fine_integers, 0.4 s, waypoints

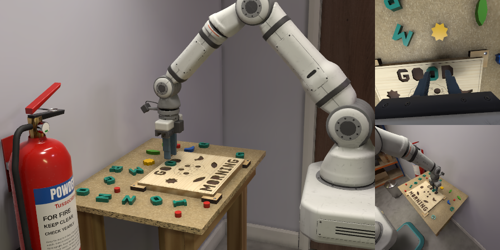R 604 -71 53, 0 -1 -100, -11 -99 0, 33. Base. Camera 91 1282 579, 30 -91 -29, -95 -31 -3
60446,-7060,5350,31321,-1672,53,3275,0,0,0

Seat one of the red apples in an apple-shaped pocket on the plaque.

63913,-22716,6186,31331,-1693,54,3275,13,0,2
